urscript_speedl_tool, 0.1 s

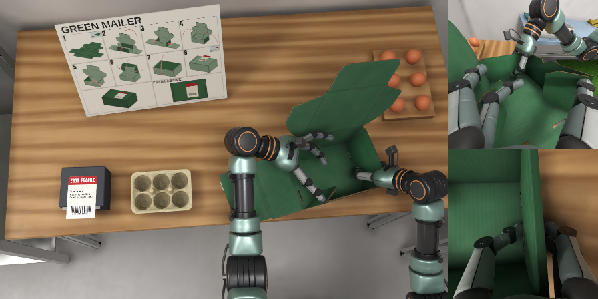R 384 1298 332, -43 81 39, 90 33 29, 4, tips 0 -7 142, 12 16 146, -12 14 146. L 255 1163 314, 91 39 -12, -10 -7 -99, 115, tips 0 96 134, 12 -67 147, -12 -6 146. Base. Camera 1322, 0 96 29, 100 0 0

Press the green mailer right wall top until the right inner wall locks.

speedl(in_tool([-0.004, -0.008, -0.007, 0.00, 0.00, 0.00]), a=5) # right
rq_move(255) # right
set_thumb([0.000, 0.000, 0.000]) # right
set_index([0.000, 0.000, 0.000]) # right
set_middle([0.000, 0.005, 0.011]) # right
speedl(in_tool([0.003, 0.010, -0.007, 0.00, 0.00, 0.00]), a=5) # left
rq_move(51) # left
set_thumb([0.000, -0.012, 0.002]) # left
set_index([0.000, 0.000, 0.000]) # left
set_middle([0.000, 0.000, 0.000]) # left
set_base([0.000, 0.000, 0.00])
